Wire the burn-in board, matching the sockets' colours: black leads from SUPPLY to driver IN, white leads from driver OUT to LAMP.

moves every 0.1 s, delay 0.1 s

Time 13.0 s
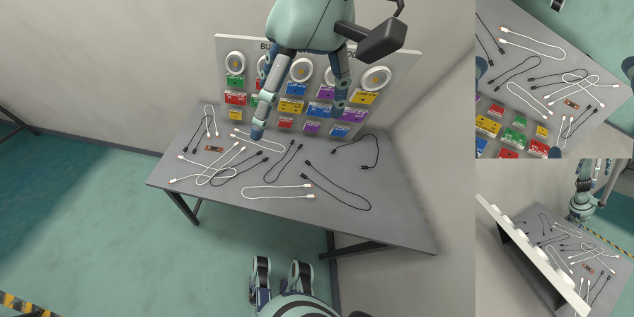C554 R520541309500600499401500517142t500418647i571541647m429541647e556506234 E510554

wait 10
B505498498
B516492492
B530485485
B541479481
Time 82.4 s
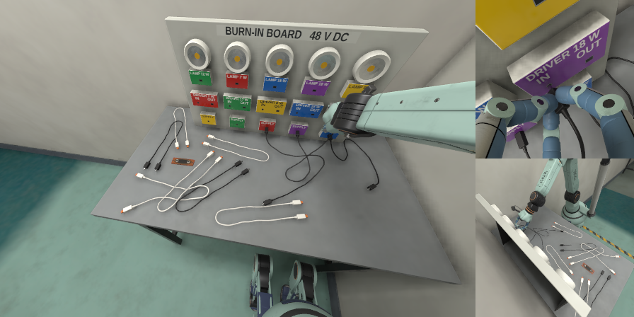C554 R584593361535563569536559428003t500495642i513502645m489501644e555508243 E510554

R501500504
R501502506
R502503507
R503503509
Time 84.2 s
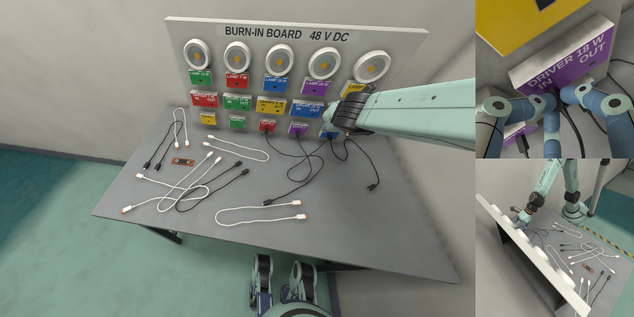C554 R584593362535563569536559428012t500492642i516507645m485505645e555508243 E510554

R490483479t500493503
R494489485t500496502
Rm500501501
hold
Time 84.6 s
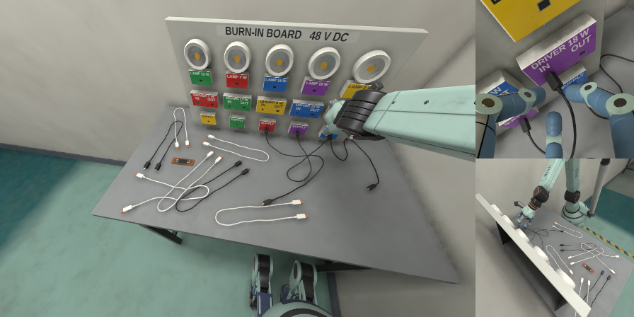C554 R581587354535563570536559428025t500480646i519510646m482510646e555506234 E510554

R499500501
hold
hold
R500499498
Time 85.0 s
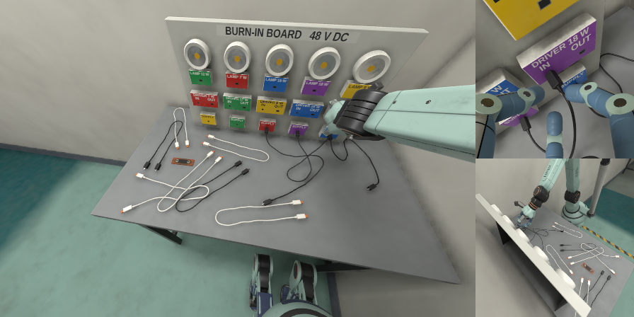C554 R581587354535563569536559428026t500479646i519510646m481511647e555506234 E510554

R498497496501500500500
R496493492
R495490488502499500500
R496487483503496499500
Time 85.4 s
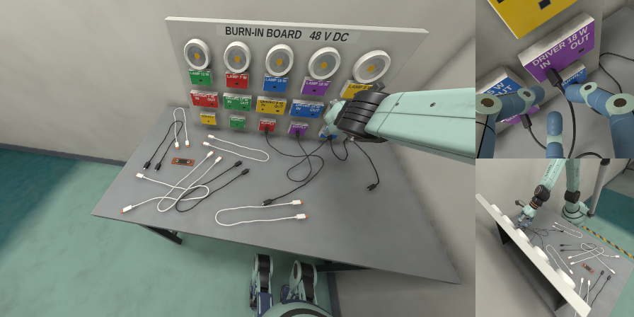C554 R580586352535563570536560429026t500479646i519510646m481511647e555505231 E510554

R497486479503492496500
R502489475502487493500
R509494475501484490500
R516501478498484489500
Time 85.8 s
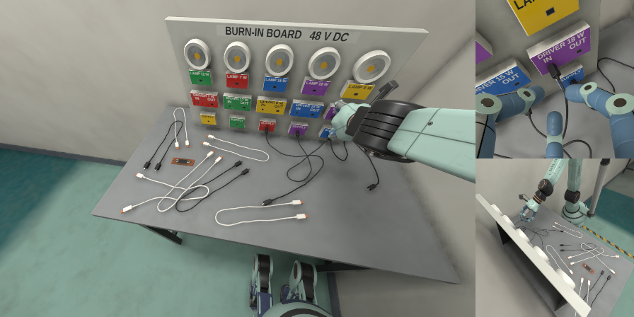C554 R579581345530558575545561435026t500479646i519510646m481511647e553504218 E510554

R521507483496484489500i500501500
R524511488494484489500
R525514490492484490500
R525514492491484492500
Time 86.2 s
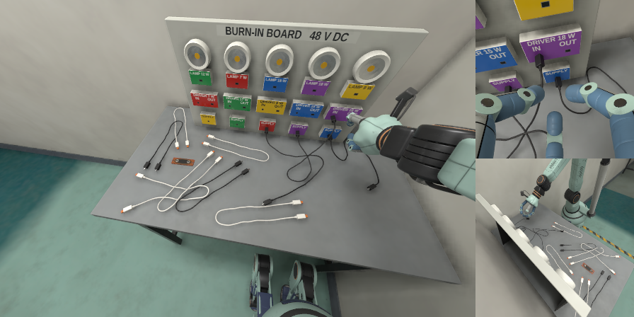C554 R588582336519557580571548449026t500479646i519511646m482511647e546504215 E510554

R526514492490483493500
R526513492489482494500
R526513492489482496500
R526513493488481497500
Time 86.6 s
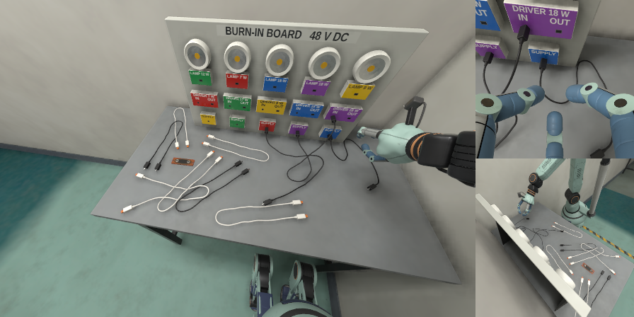C554 R598588332505567574587533464027t500479646i519511646m482511647e546505226 E510554

R526513493487479498500
R526513493487478499500
R526513493487477500500
R526514493486476500500
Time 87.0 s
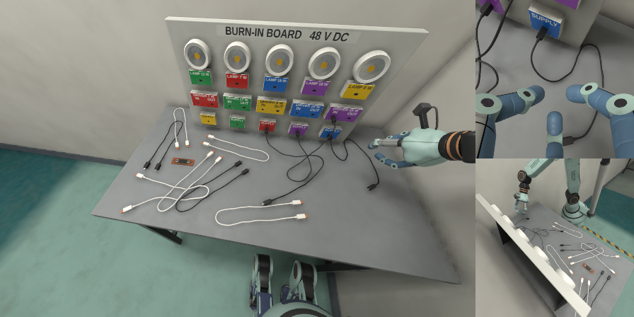C554 R609594329486580559596526488027t500479646i519511646m482511647e558507240 E510554

R526515493485475501500
R525516494485475502500
R523517495484475502500
R520520495483474503500
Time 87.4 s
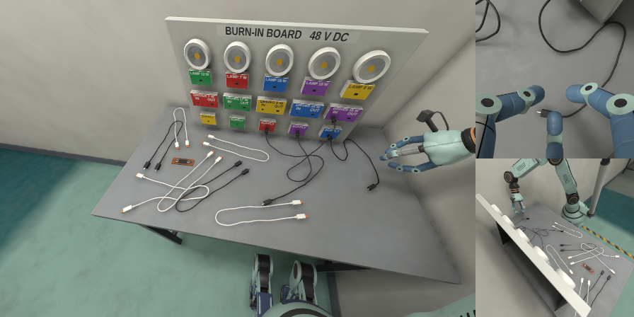C554 R620601325467589531594528519027t500479646i519511646m482511647e576515254 E510554

R516523496482474504500
R512525497481476504500
R508525498481478504500
R504523499485483504500
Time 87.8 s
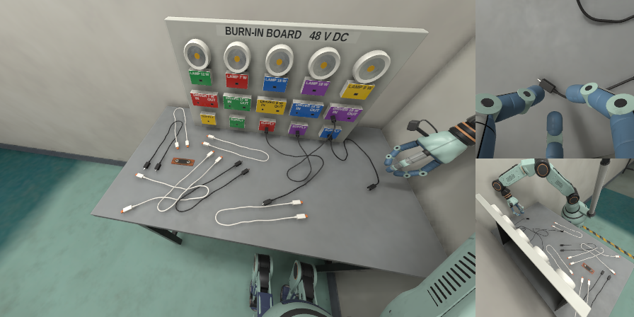C554 R627610321458590492580542544027t500479646i519511646m482511647e591531269 E510554

R500519500490490504500
R499513499495495503500
R499508499498498501500
hold
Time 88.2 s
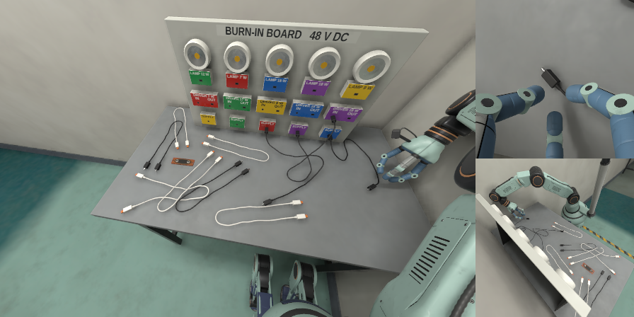C554 R628618320456584469569554549027t500479646i519511646m482511647e597544278 E510554

hold
hold
R498501499499501501500
R495502497
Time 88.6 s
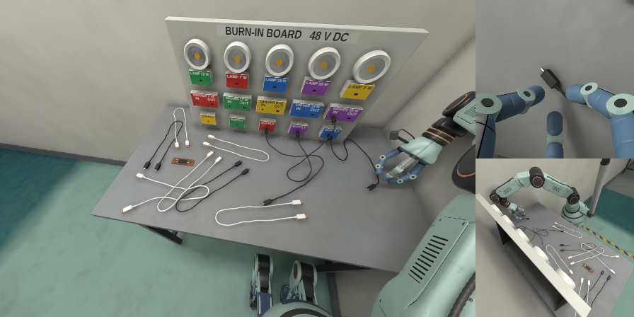C554 R628619320456584469568554549027t500479646i519511646m482511647e597544278 E510554

R491504495499501502500
R488506493498502503500
R487509491497502504500
R488510492497502504500
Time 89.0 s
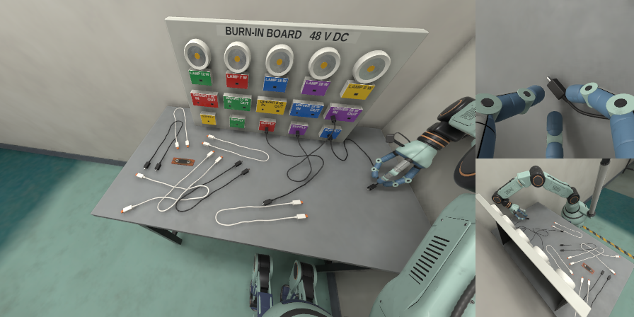C554 R623621318452582467568558546027t500479646i519511646m482511647e596543278 E510554

R492509495498502503500
R496507498499501502500
R499507499
R500507500m501500500
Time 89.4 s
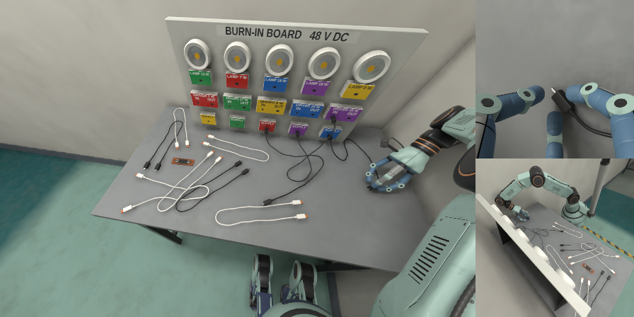C554 R620625316448579466566562543027t500479646i519511646m482511647e596543278 E510554

R500506500t500503499i496498499m505497498
R500505500t500504500i497498500m503498500
R500504500i497498500
R500503500t500501500i498500500m502499500
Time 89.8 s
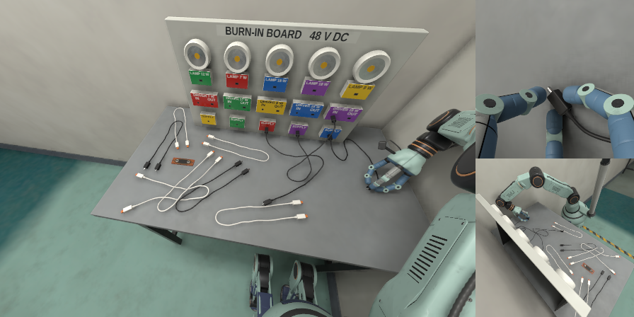C554 R620627316448579466566562543019t500482646i516508645m485508646e597544279 E510554

R500504500t500505498i493497498m508497497
R500504500t500507497i491497496m509496496
Rt500509496i488496495m512495494
Rt500507497i488497495m512496494
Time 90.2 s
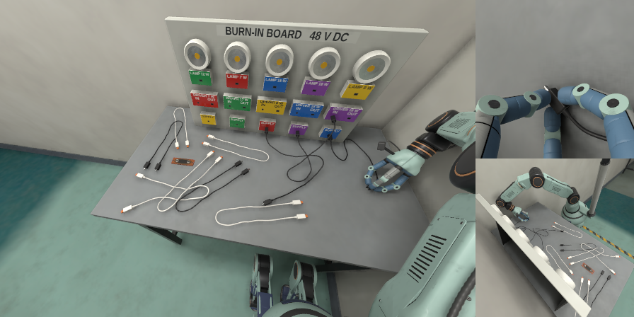C554 R620628316448579466566562543011t500487644i514504644m488504644e597544279 E510554

Ri488497495
hold
R500498500i488497494m512497494
R500493500
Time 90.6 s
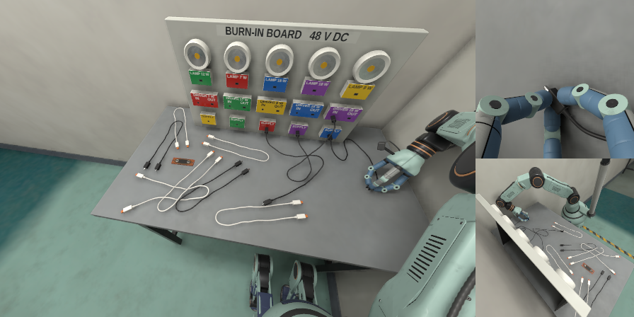C554 R620628316448579466566562543009t500488644i513504644m488504644e597544279 E510554

R500488499t500503498
R500487499i487497494m513497494
R500492500
Rt500502499
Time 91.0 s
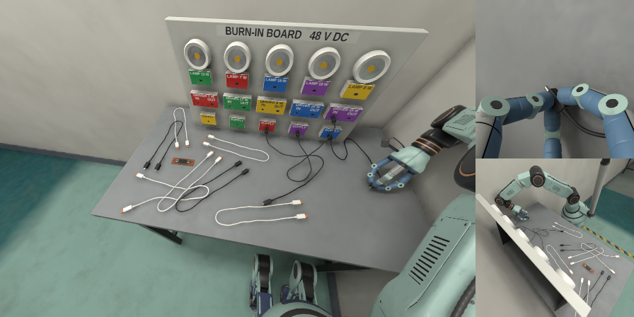C554 R620624315449579466566561543008t500490643i513504644m488504644e596543278 E510554

hold
Rm513497493
R499499500t500504498i484496491m516496491
R497498498t500506497i481494489m519494489
R493497496
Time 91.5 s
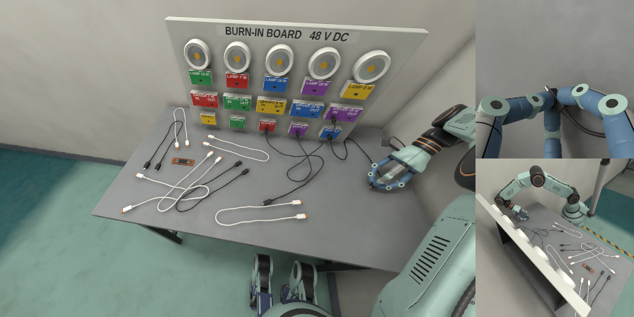C554 R620623316448579466566562543008t500490643i513504644m488504644e596542278 E510554

R488494493m519494489
R482492489500501500500i480495489
R475489485499504500500m520495489
R470486482498508500500
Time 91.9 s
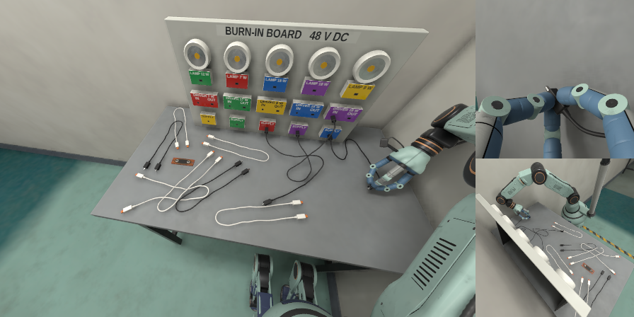C554 R615621312448579467566562543007t500491643i513504644m489503644e592537275 E510554

R467484480496515500500
R467484479495521500500m520495488
R468484479494524500500
R467484479493525501500i479495488
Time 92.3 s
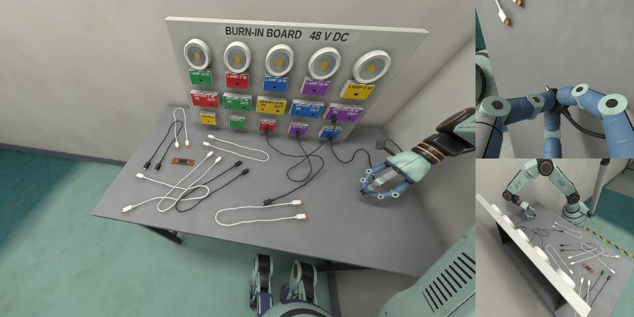C554 R601614304443578474574563525007t500491643i513504644m489503644e582524265 E510554

R466484481494526502500i479496488
R466483485494526502500t500504498
R465482494494525503500m521496488
R466482504494525504500
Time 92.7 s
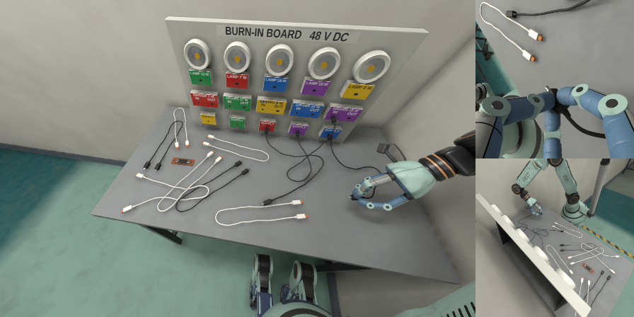C554 R586607296435575491576565489007t500491643i513504644m489503644e571514253 E510554

R470483517495526505500
R476485526495526505500
R480486533496526506500
R483488536497526506500i478496488
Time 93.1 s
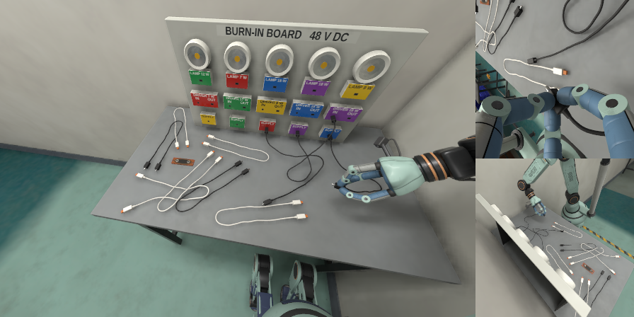C554 R572600303431571512561566456006t500491642i513504644m489504644e562509244 E510554

R484489537498526506500
R484489537498526506500
R484489537499526506500t500503498i478496487
R484489537500526507500t500503499m522496487
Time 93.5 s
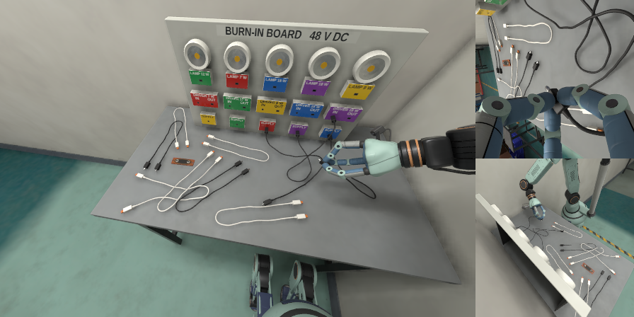C554 R565595319434567535533567434006t500491642i513504644m489504644e558508241 E510554

R484489537501526507500
R484489538501526506500t500502499
R485491539502527506500
R487495540503526507500
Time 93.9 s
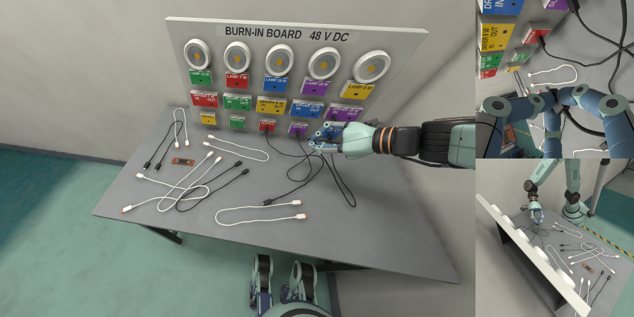C554 R558590336446561558499568427007t500491643i513504644m489504644e554506235 E510554

R491500540503525506500i477496487
R494505539503524505500
R498508532503518504500t500502499i477497487
R500510525502511502500
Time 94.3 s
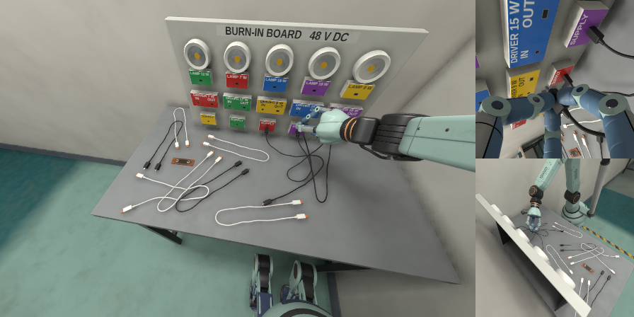C554 R554589351464556575469569434007t500491643i513504644m489504644e554506236 E510554

R501508518501506501500
R501505511501502500500i478497487
R501502504t500501500
hold
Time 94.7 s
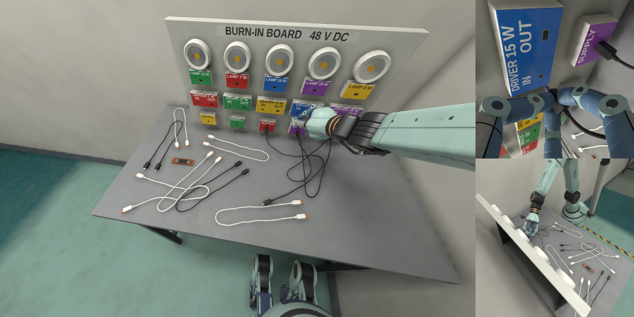C554 R555593361474553580458569441007t500491643i513504644m489504644e556508242 E510554

Rm522497487
Ri477497487
R500500501t500504498i473494483m526494483
R500499503497501500500t500509495i468491477m531491477
R500499506495502501500t500510494i468490475m532490475
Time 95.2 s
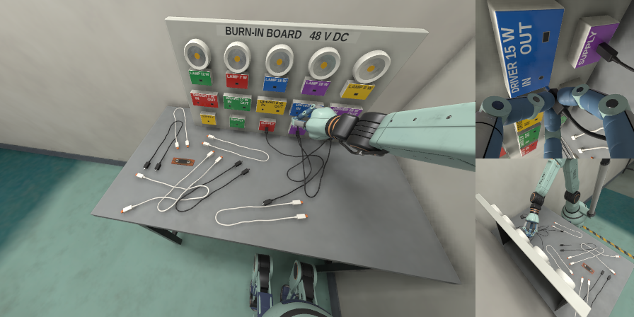C554 R555593362474553581458569441007t500491643i513504644m489504644e556508243 E510554

R500498507494502501500t500509495i467490475
R501498507494502501500t500508496
R502499506t500507496
R501500505499501500500i467491475m532491475
